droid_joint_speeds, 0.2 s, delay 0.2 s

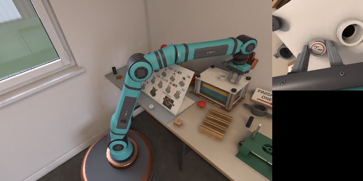R joints 23 19 75 0 86 -14, 787 -314 169, 0 0 -100, 17 99 0, 36. Base. Camera -32 -697 754, 33 73 -60, 85 -51 -15

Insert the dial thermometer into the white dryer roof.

[0.00, 0.00, 0.00, 0.00, 0.00, 0.00, 0.54, 0.000, 0.000, 0.00]
